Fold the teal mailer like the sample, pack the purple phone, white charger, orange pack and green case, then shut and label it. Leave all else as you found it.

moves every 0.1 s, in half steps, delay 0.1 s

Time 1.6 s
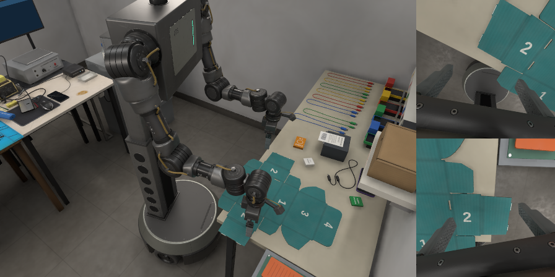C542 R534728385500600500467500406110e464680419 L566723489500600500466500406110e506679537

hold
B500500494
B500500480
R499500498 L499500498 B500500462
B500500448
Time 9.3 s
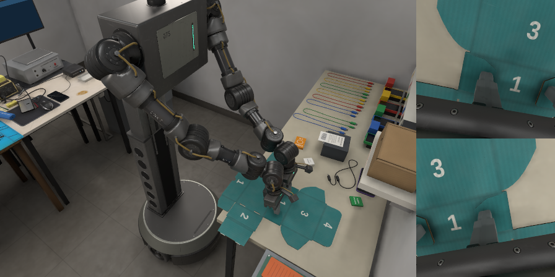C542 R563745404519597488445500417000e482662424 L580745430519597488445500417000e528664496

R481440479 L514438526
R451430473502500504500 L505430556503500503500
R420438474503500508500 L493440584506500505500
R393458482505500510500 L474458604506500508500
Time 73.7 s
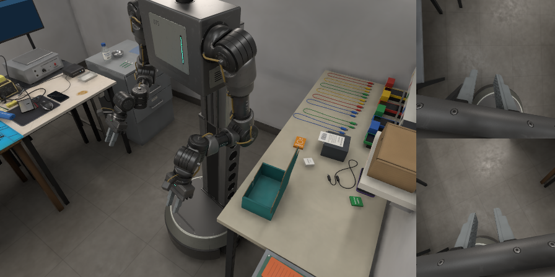C542 R380717482458582461432500573029e413677574 L464716394469591472432500574030e529682460

B430497553
B430497553
B430497553
B432497552
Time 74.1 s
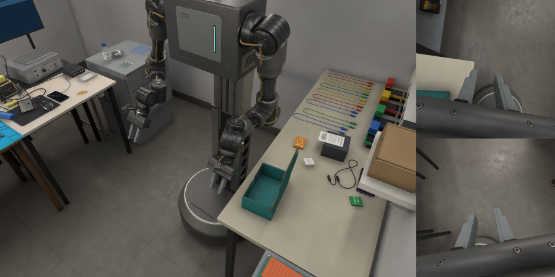C542 R407717487465582455421500561029e424677583 L505716414474591467421500561030e557682490

B436497550
B439497548
B443498543
B447498539
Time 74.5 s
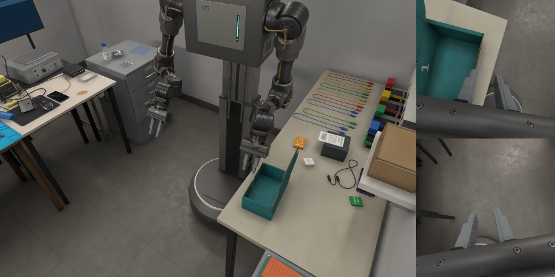C542 R431717496472582450412500548029e433677593 L538716438479591463413500549030e579682522

B454498536
B460499531
B466499524
B474499519
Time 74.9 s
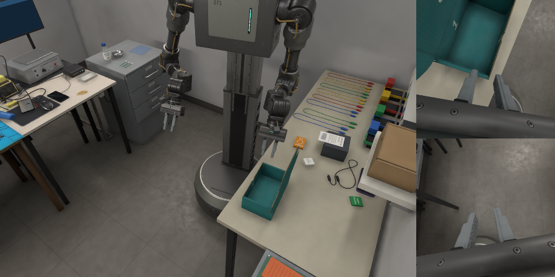C542 R446717504478582447408500539029e439677602 L559716458483591461408500539030e592682547

R497502500 L498502497 B482499514
B489500508
hold
hold
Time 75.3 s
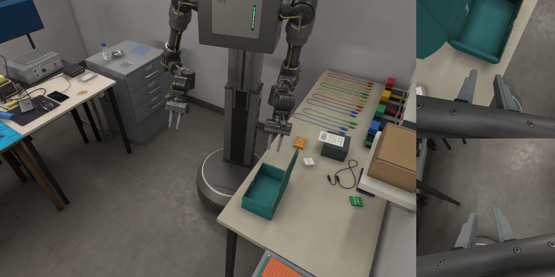C542 R451717508479582447407500536029e440677606 L565716466484591461407500536030e596682557

hold
L499500498
hold
hold
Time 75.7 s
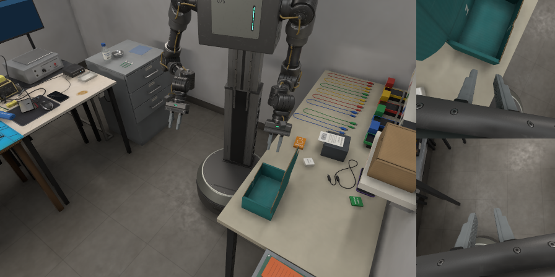C542 R451717507480582447407500536029e440677606 L565716465485591461407500536030e597682557

hold
hold
L503500498500500500540
L523502499499500496540
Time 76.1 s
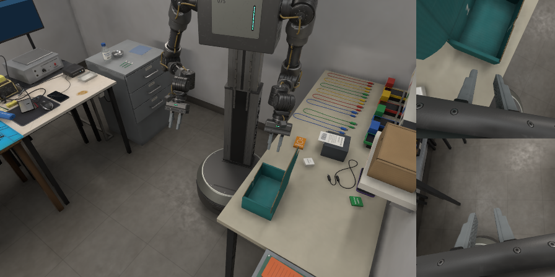C542 R451717507480582447406500535029e440677606 L565716465485591461407500536030e597682557

L547506497500498490540
L579512495503498486540
L601514491504498485531
L611516492508498483500
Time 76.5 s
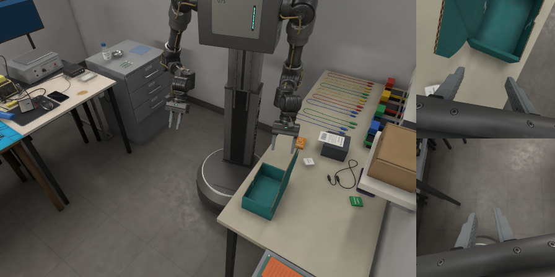C542 R451717507480582447406500535029e440677606 L578718464492592462407507535079e599682558

L617516490510500483500
L621518490514502488500
L621520492517504496500
L619518493517508503500
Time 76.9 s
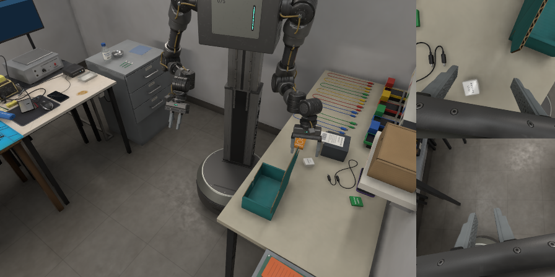C542 R451717507480582447406500535029e440677606 L603721462500595469408512537093e589683554

L616518493514512510500
L610516490503512515500
L607514487492510517500
L607514487486508515500
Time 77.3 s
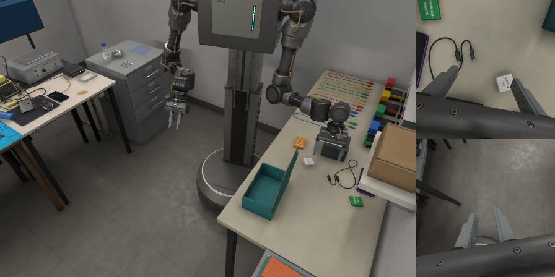C542 R451717507480582447406500535029e440677606 L628724460489596475411502545093e580683531

L611514485484506511500
L611514485487504506500
L607514487492504503500
L591512491496504501500
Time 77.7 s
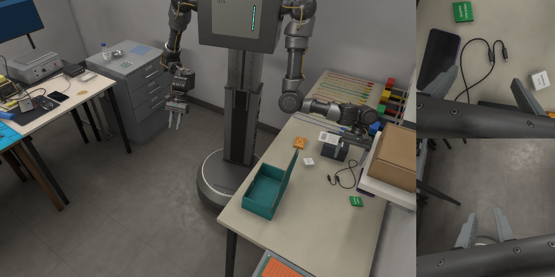C542 R451717507480582447406500535029e440677606 L652728457480592466413500549093e589678506

L569508494
L538502496
L512498499
hold
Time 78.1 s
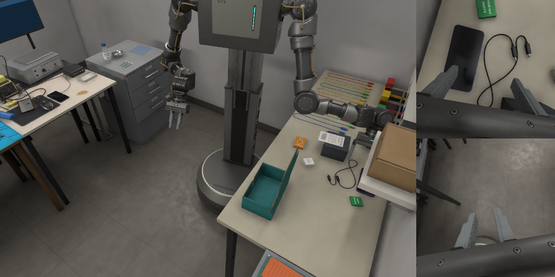C542 R451717507480582447406500535029e440677606 L664729455479591465414500550093e602674499

hold
L514512488500502500500
L529528475
L542540466500502500500
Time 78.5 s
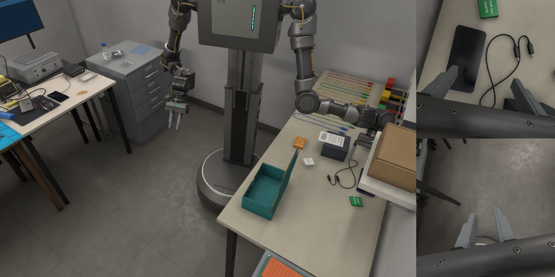C542 R451717507480582447406500535029e440677606 L666731454479591465414500551093e604674498

L548546460500502500500
L537540462
L520532469e543474478
L503526476
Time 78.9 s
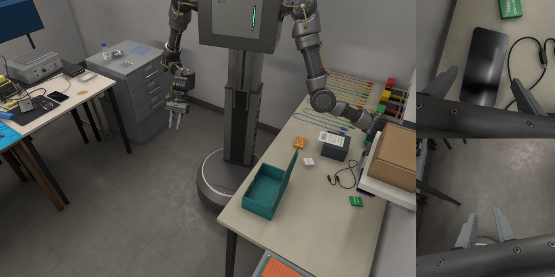C542 R451717507480582447406500535029e440677606 L674740446478591465415500552093e616668493

L494524477
L490524478
L489520481
L493512490
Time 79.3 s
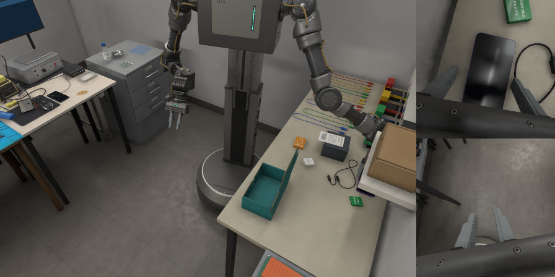C542 R451717507480582447406500535029e440677606 L673746441479591465414500552093e621665490

L498504497500502500500
hold
hold
hold
hold
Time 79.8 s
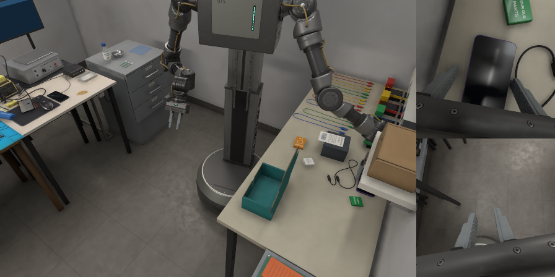C542 R451717507480582447406500535029e440677606 L673747440478591465415500552093e621664490

hold
hold
L502500499
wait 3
L500500500500500500460
L500500500500500500460
L500500500500500500460
hold
hold
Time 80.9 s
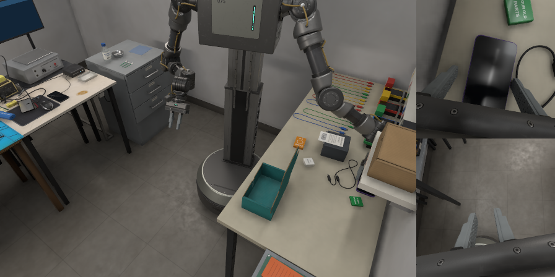C542 R451717507480582447406500535029e440677606 L673747440479591465415500552093e622664490

hold
L498500501500500500460
L498500501500500500490
L504490509500500500490
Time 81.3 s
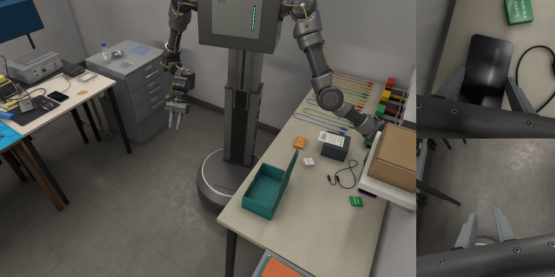C542 R451717507480582447406500535029e440677606 L673747440479591465415500552069e621664490

L512476521500500500490
L512462528
L501450526
L483436521
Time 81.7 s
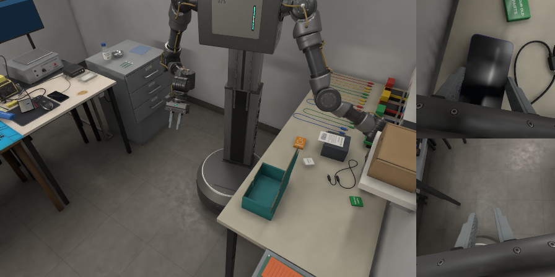C542 R451717507480582447406500535029e440677606 L675742444479591465415500552069e619666491

L459424514499500503500
L439422513498498504500
L426434517497498502500
L414452523498496501500
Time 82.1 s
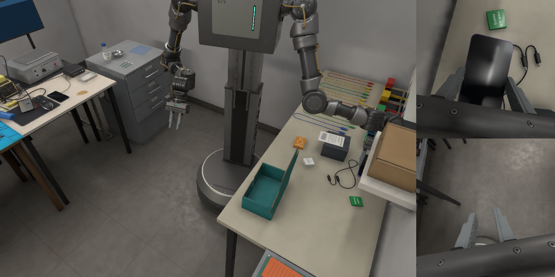C542 R451717507480582447406500535029e440677606 L667727447478591465414500552069e607672495

L399472530499494503500
L393486535499492503500e409526558
L391488536501492502500
L391490543509496503500
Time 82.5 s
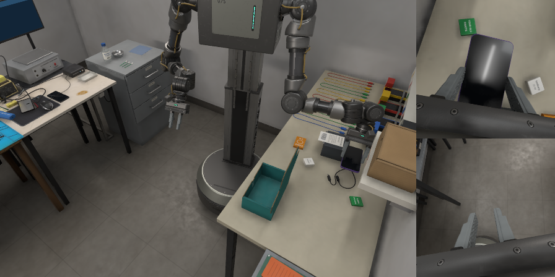C542 R451717507480582447406500535029e440677606 L646719453479590463412500548069e589678505

L394494551521500505500
L400498556530500498500
L405498560535496488500
L411500561524492479500
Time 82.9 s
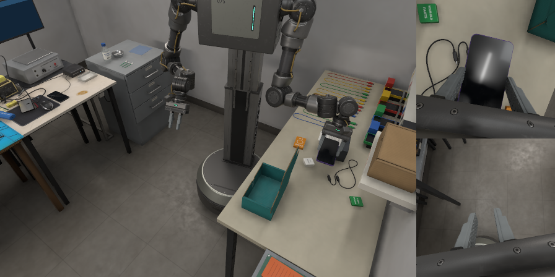C542 R451717507480582447406500535029e440677606 L623718464480595475411493545069e579683528

L419500555503488476500
L419498548489486476500
L411496544478488486500
L408496539471494500500
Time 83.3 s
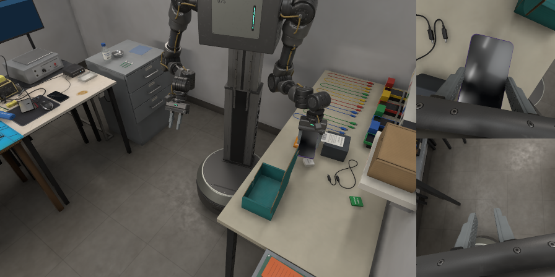C542 R451717507480582447406500535029e440677606 L604718476500598481407507537069e588682560

L409496519474498511500
L411500493480502514500
L420502458489506512500
L430504429492510510500
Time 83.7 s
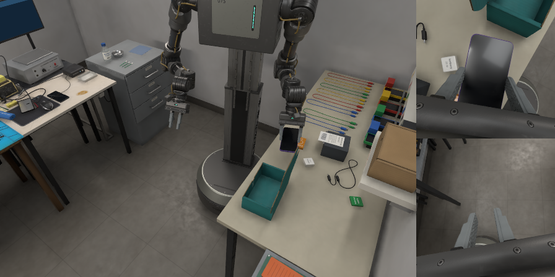C542 R451717508480582447406500535029e440677606 L585717481496593464406509533069e595677577

L435504409496510508500
L444504400498510504500
L449504397501510502500
L447504398501510502500
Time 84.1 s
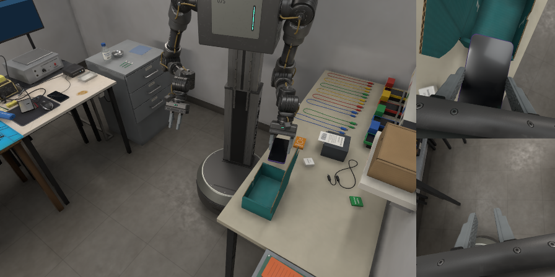C542 R451717507480582447406500535029e440677606 L571718462488591461408505539069e589682559

L447502398499510503500
L448504400501510504500
L448508407501510504500
L456516418501508502500
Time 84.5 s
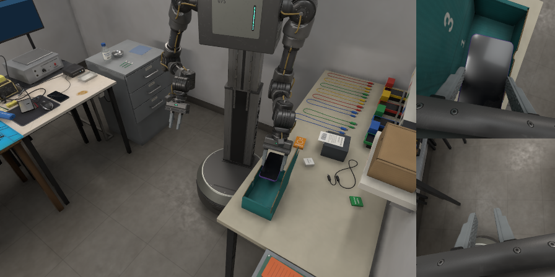C542 R451717507480582447406500535029e440677606 L559719440483592464411502546069e580683536

L475540447499506503500
L495564475
L503576493
L506574501500500500500
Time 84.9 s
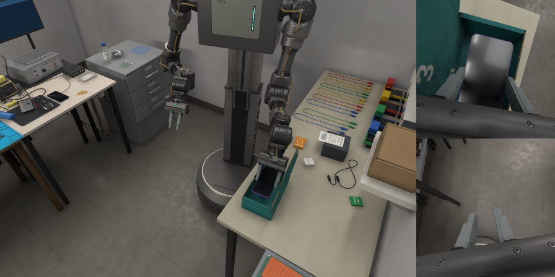C542 R451717507480582447406500535029e440677606 L553728427480591465414500550069e575681524

L507562503
L504546502
L501536502
L501530502
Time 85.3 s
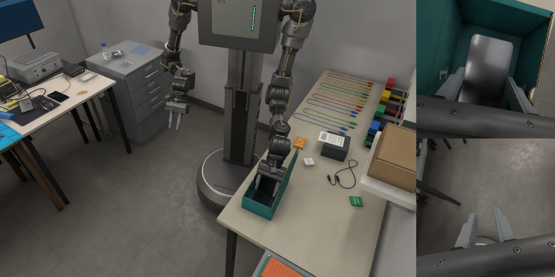C542 R451717507480582447406500535029e440677606 L553742427480591465414500550069e576681522

L503516501
hold
hold
hold
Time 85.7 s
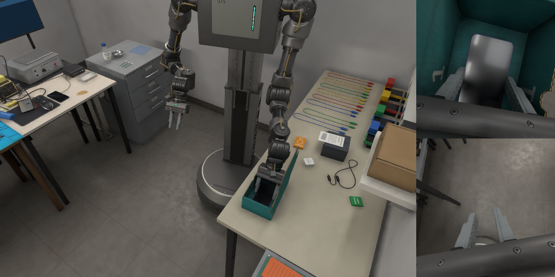C542 R451717507480582447406500535029e440677606 L554746427480591465414500550069e577681522

L498500501500500500511
hold
hold
L501500502
L501494502
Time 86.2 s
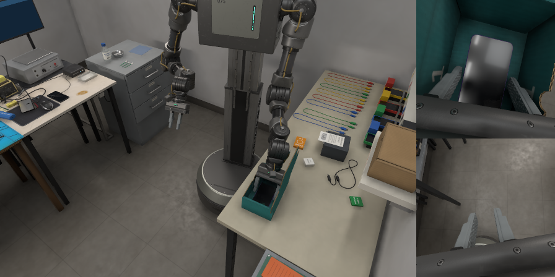C542 R451717507480582447406500535029e440677606 L553746427480591465414500550080e576681522

L498474501
L497448502
L497418502
L499400506500498500500
